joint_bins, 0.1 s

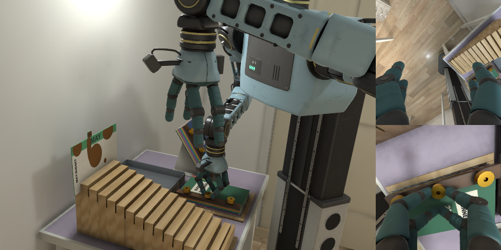R joints -41 29 -30 129 -1 -81 103, 150 -161 59, 0 0 -100, 48 -88 0, 17, tips 18 -16 130, 19 17 130, -19 6 127, -19 -5 127. L joints 98 58 -80 115 -79 103 -32, 415 218 443, 0 0 -100, 0 -100 0, 112, tips 19 66 131, 19 -66 131, -19 -66 131, -19 66 131. Torso joints 852. Base. Camera 681 778 663, -39 -86 -33, -92 40 6

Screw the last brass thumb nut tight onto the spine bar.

127 125 129 128 127 128 132 5 128 127 128 128 128 128 128 128 128 128 128 128 128 128 128 128 128 128 128 255 128 128 128 128 128 128 128 128 128 128 128 128 128 128 128 128
